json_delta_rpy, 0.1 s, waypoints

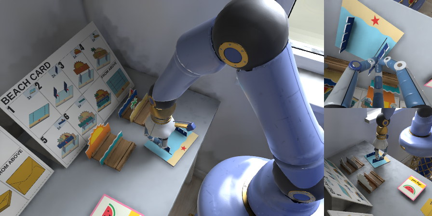R 425 52 59, 8 -1 -100, -12 99 -2, 0, tips 0 -8 147, 6 5 146, -6 5 146. Camera 112 352 796, 43 -43 -79, -71 -70 0

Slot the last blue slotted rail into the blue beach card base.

{"arm": {"position": {"x": -1.4, "y": -1.4, "z": -6.0}, "rotation": {"roll": 0.0, "pitch": 0.1, "yaw": -0.2}, "grip": 0.01, "thumb": {"thumb_x": 0.0, "thumb_y": 14.2, "thumb_z": -7.5}, "index": {"index_x": -13.8, "index_y": -11.0, "index_z": -10.0}, "middle": {"middle_x": 14.1, "middle_y": -10.1, "middle_z": -10.8}}}
